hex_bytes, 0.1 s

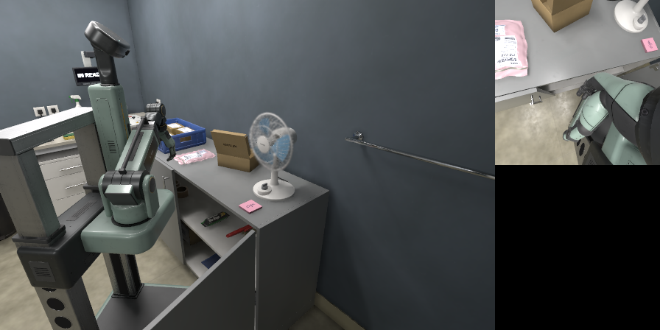R -445 491 1291, -54 82 19, 83 56 -4, 80, tips 15 0 124, 21 94 125, 4 95 125, -12 95 122. Camera 1479, 0 40 92, 100 0 0

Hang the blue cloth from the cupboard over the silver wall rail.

7F981C82980080080029B800800800800800800800800800800800800
